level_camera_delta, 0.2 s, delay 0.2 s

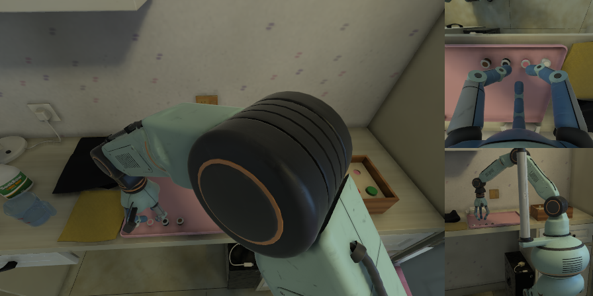R -204 555 276, 2 100 -1, -89 2 46, 28, tips 0 -23 147, 19 11 146, -19 11 146. Base. Head -3 46. Camera 617, 0 72 70, 100 0 0

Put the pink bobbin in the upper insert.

R486524499500500501501t500500500i500500500m500500500 B500500500
